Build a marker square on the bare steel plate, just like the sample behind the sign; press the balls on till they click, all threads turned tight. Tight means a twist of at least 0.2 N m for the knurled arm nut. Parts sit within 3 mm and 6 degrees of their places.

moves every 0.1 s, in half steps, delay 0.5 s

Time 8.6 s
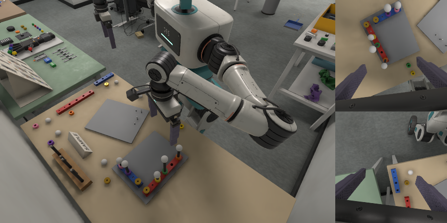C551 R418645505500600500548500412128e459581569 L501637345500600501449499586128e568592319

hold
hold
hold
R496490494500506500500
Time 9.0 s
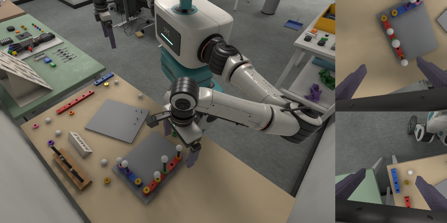C551 R418645505500600500548500412128e459581569 L512643330500600501448499586128e585595325

R491482490501514498460e483498490
R484488482502522496460e481458479
R479498473502526496460e481428468
R477502468501528498500e479432462
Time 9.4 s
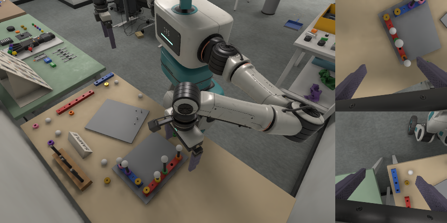C551 R418645505500600500548500412128e459581569 L513645329500600500447500585128e586595326

R474504465501536498460e472450459
R462514448500554496460
R448526429499572493460
R441534420498580490460
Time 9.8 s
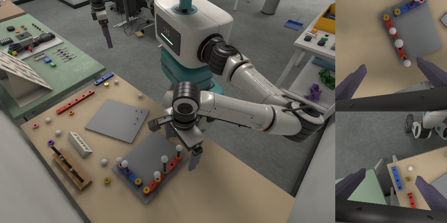C551 R416642502502600501536500407126e456578566 L513645329500600500447500585128e586595326

R440538419495582491472
R439540421494582493500
R437540420493582495500
R435542419493582495500
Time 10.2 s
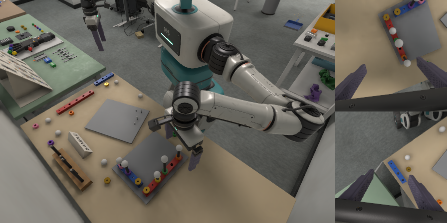C551 R408645492505600501502501400084e449563554 L513645329500600500447500585128e586595326

R435546419491582496500
R435548419490582498500e465540445
R434548421490582498500e467548451
R432550422489582500500e472542444
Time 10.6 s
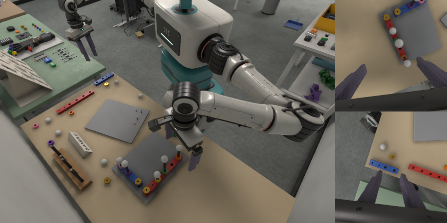C551 R395653474511599493443501418045e435557533 L513645329500600500447500585128e586595326

R433552424490580502500e475548452
R453536449492556503500e484540476
R479514484496524505500e495516498
hold
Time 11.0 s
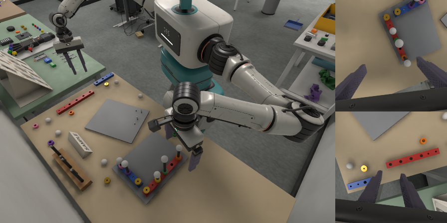C551 R382664455508598482406501467045e426563516 L513645329500600500447500585128e586595326

hold
R497500501500500500500
R499500502
hold
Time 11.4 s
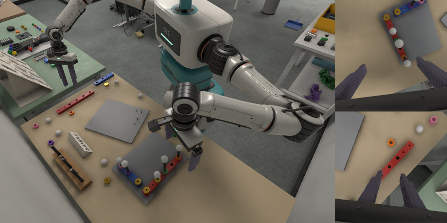C551 R370673442497597475401501514045e420574506 L513645329500600500447500585128e586595326

R499498502
R496496505
R491492516501504503500
R486482531501508503500
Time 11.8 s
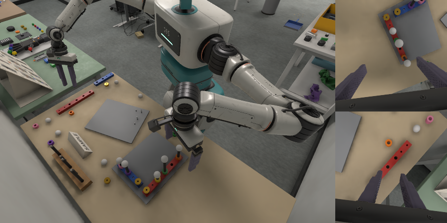C551 R370673442496597475401500515045e420574507 L513645329500600500447500585128e586595326

R480474546503512503500
R476466559503516503500
R474460574503518503500e515482550
R474456589505522504500e519484561
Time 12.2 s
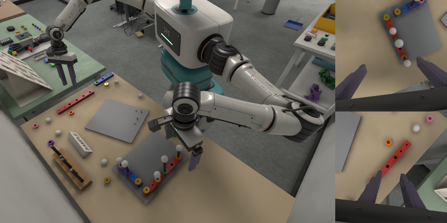C551 R369672443496597475401500515045e420574507 L513645329500600500447500585128e586595326

R476454599505526504500e525480563
R483452608504526502500e531482568
R490454616504528502500e536486573
R500462620504528502500e540494577
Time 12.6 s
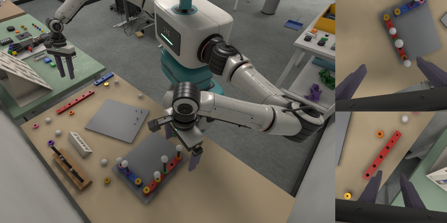C551 R365666454491597477403497525045e422570513 L513645329500600500447500585128e586595326

R510470620504526500500e544502578
R521480621503526497500e547512577
R531490614502524495500e548520574
R540504603503522493500e545536570
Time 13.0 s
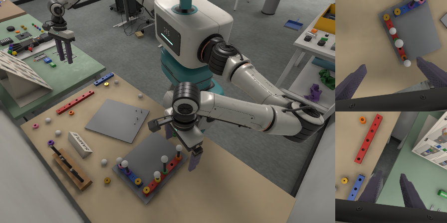C551 R360655477484597482410493543045e428566528 L513645329500600500447500585128e586595326

R547516586502520490500e542544562
R551526568500516489500e539552555
R553534549500512489500e535566548
R551540529499510488500e527574538
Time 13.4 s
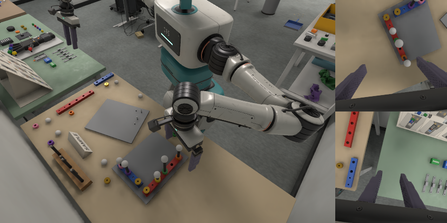C551 R363649504481597487421493561045e439566546 L513645329500600500447500585128e586595326

R548544506499506488500e517576525
R543542486498502490500e506574511
R537538470498498490500e500578500
R530532456499496493500e492578492
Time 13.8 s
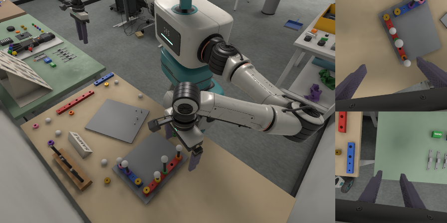C551 R374653521486598489430498571045e449576561 L513645329500600500447500585128e586595326

R522526444498494495500e484574482
R516516435498490499500e482566477
R513510431499490502500
R508500432499490502500
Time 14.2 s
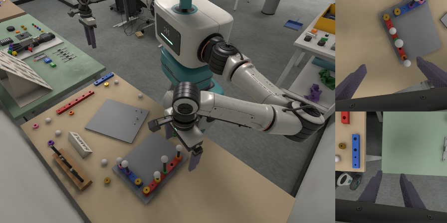C551 R383663520493599487432505574045e453594567 L513645329500600500447500585128e586595326

R504496432500490504500
R501490437500490504500
R502486442500490504500
R500486450501492507500
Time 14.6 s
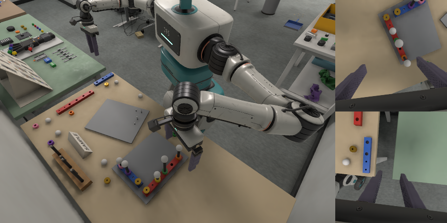C551 R388668508496599485428507569045e450610564 L513645329500600500447500585128e586595326

R499486458501492507500
R499488467500494504500
R501490474500496504500
R500494485
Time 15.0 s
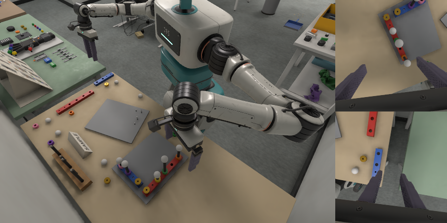C551 R389666493494599485423505564045e444620556 L513645329500600500447500585128e586595326

R499496493
hold
hold
R501500498
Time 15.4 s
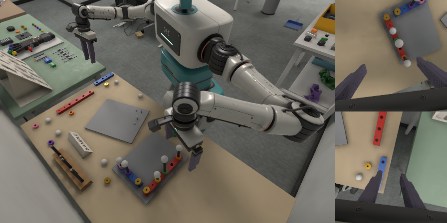C551 R389663484490599486420501560045e439623549 L513645329500600500447500585128e586595326

R497492492
R489486480497500501500e484488486
R474496454497500503500e473498466
R457512429497500503500
R447528407494500504500 L498500499
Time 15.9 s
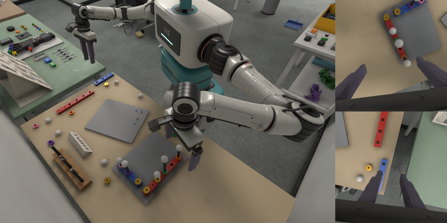C551 R389662483490599486419500559045e438624547 L513645329500600500447500585128e586595326

R441538395493500506500
R439548395493500506500
R439552395492500508500
R441556395492500508500
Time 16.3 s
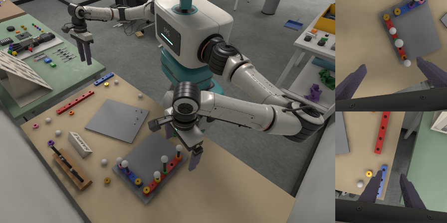C551 R385661475489598485419500559045e435623543 L513645329500600500447500585128e586595326

R443558401493500506500
R450556415495500507500
R462552433495500507500
R475542458
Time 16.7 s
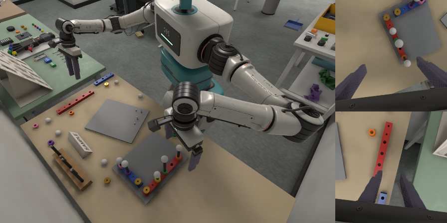C551 R372670453487597480419501559045e427628524 L513645329500600500447500585128e586595325

R487530481
R493516495
hold
R500500500
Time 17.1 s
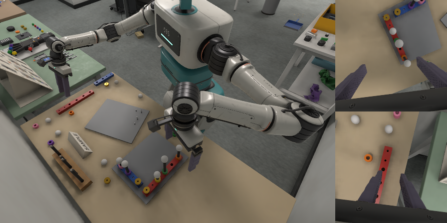C551 R360683433483596476419501559045e424630503 L513645329500600500447500585128e586595325

hold
hold
R503494499499502502500
R507490494499504502500
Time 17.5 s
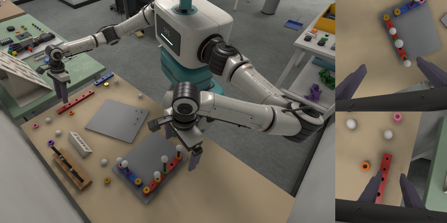C551 R358688429482595475419500559045e424630496 L513645329500600500447500585128e586595325

R515494487500508500500
R521500483501512498500
R518506484500510500500
R511512490500508500500
R503520497
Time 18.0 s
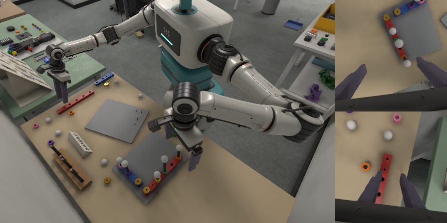C551 R358687428481595475420500560045e424631497 L513645329500600500447500585128e586595325

R500528500
R500534500
R500534500
R500528500
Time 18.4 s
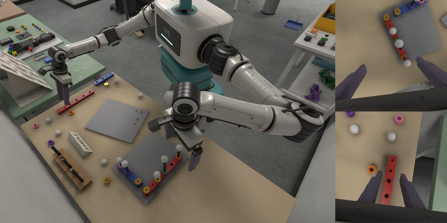C551 R362687425479595477425500566045e425632497 L513645329500600500447500585128e586595325

R500520500
hold
R500502500
R500500500500500500460e505506498
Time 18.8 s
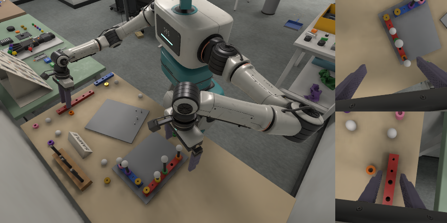C551 R362694425479595477425500567045e426634496 L513645329500600500447500585128e586595325

R500500500500500500460
R500500500500500500460
hold
R500500500500500500475
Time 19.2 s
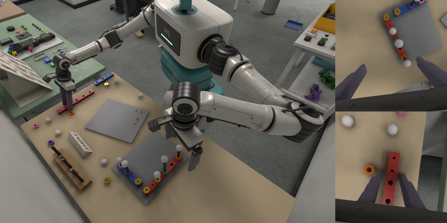C551 R362697425480595477425500566045e427635496 L513645329500600500447500585128e586595325

hold
hold
hold
hold
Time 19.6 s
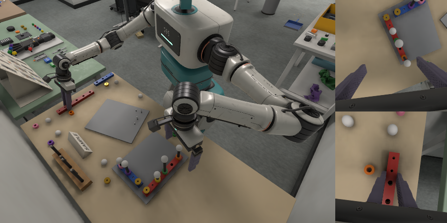C551 R362697425479595477425500566026e428636495 L513645329500600500447500585128e586595325

hold
R502486501
R509470500500494500500
R535458496500478500500
R568454490500460500500
R599460489501442498500
R621466488501428498500
R632472488501422498500
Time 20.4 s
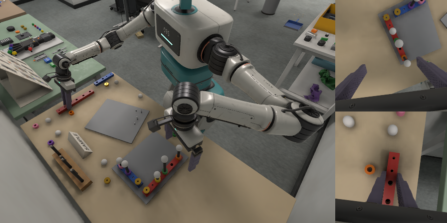C551 R363696425479595477425500566026e427636495 L513645329500600500447500585128e586595325

R637476491501420498500
R637480491502418496500e507508510
R637486491502418496500
R638488489501418498500
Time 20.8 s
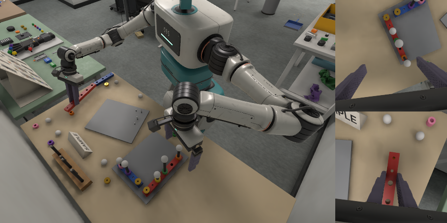C551 R379686423488595471407499536026e427636503 L513645329500600500447500585128e586595325

R637492491501418498500
R634496494501420498500
R630502494501422498500
R612510495501432498500
